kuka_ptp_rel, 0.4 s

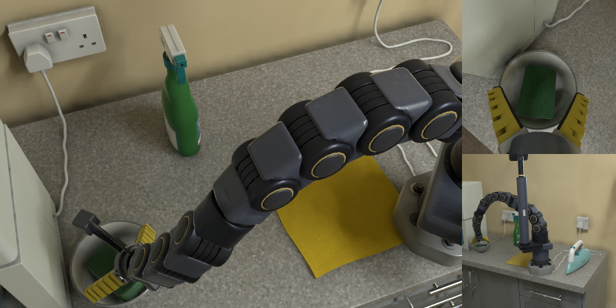R joints -52 22 3 19 -67 12 -67, 441 331 76, 58 -11 -81, -18 -98 1, 84. Camera 165 513 801, 24 -50 -83, -90 -44 0

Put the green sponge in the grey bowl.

PTP_REL {A1 -3.92, A2 -4.17, A3 -5.44, A4 3.88, A5 -5.37, A6 2.60, A7 17.71}
GRIP(88.2)
